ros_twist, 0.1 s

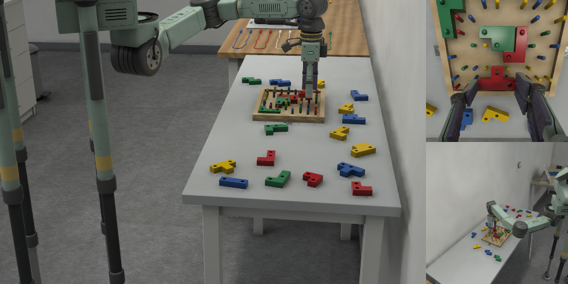R 731 -11 67, 0 0 -100, 39 92 0, 64. Base. Camera 44 -1704 662, 21 90 -39, 97 -23 -2

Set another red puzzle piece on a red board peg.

twist: {linear: {x: 0.000, y: -0.001, z: -0.020}, angular: {x: -0.04, y: 0.11, z: -0.09}}
gripper: {position: 0.058}
cmd_vel: {linear: {x: 0.000, y: 0.000}, angular: {z: 0.00}}
